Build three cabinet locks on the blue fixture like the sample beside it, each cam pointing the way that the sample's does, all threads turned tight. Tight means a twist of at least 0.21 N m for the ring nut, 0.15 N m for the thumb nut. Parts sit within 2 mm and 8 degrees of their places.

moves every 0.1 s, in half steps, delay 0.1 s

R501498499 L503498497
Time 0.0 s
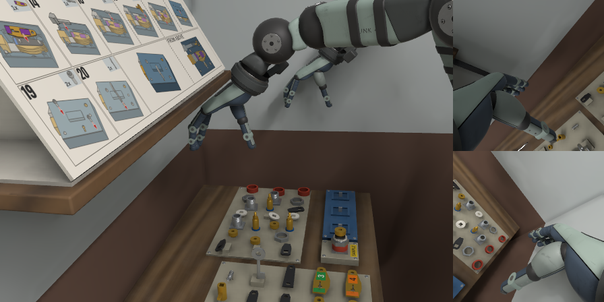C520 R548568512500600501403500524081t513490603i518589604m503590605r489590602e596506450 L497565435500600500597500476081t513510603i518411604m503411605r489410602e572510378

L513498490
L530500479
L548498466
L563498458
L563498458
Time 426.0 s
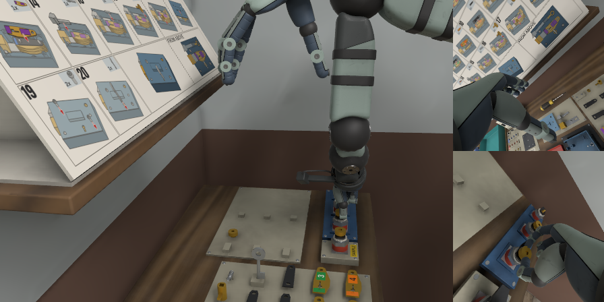C520 R557618461500600500533500595007t511526590i519554591m505538553r491536547e555505436 L514523369500600500600500492081t513510603i518411604m503411605r489410602e590459319

R503500497500538500500t508516492
R501500496500536500500
R501500496500526500500
R503500497500518500500
R503500497500514500500
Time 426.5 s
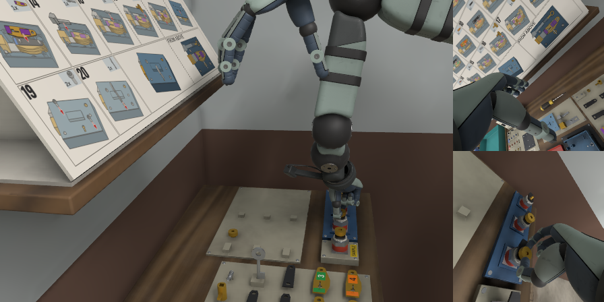C520 R557618461500600500560500580008t511526590i516554592m505538553r491536547e556506439 L514523369500600500600500492081t513510603i518411604m503411605r489410602e590459319

R501500496500512500500t509516492
R501500496500512500500
R501500496500514500500
R501500496500514500500
R501500496500512500500
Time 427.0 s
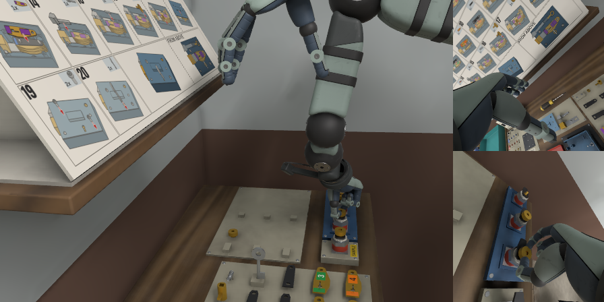C520 R557618461500600500569500572008t512526590i516554592m505538553r491536547e556506441 L514523369500600500600500492081t513510603i518411604m503411605r489410602e590459319

R500500497500512500500
R500500497499514501500
R501500496499514501500
R501500496500514500500
R501500496500514500500
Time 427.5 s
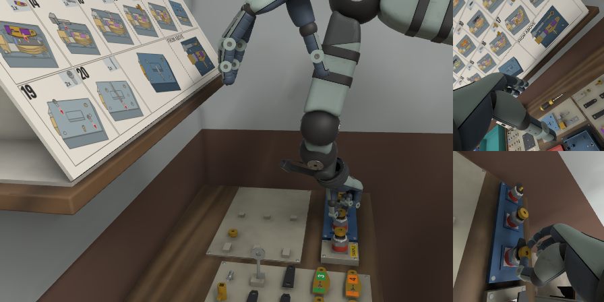C520 R557618461500600500577500564008t513526590i516554592m505538553r491536547e557507443 L514523369500600500600500492081t513510603i518411604m503411605r489410602e590459319

R501500496500512500500
R501500496500512500500t509517492
R501500496500514500500
R501498499500496500500
hold
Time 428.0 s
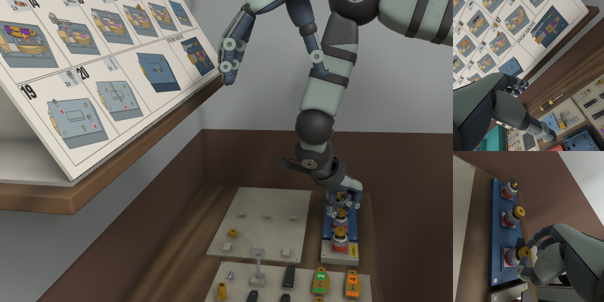C520 R557618460500600500584500554008t513526590i516554592m505538553r491536547e557507445 L514523369500600500600500492081t513510603i518411604m503411605r489410602e590459319

hold
hold
hold
R501500499500514500500
R500500500501524501500
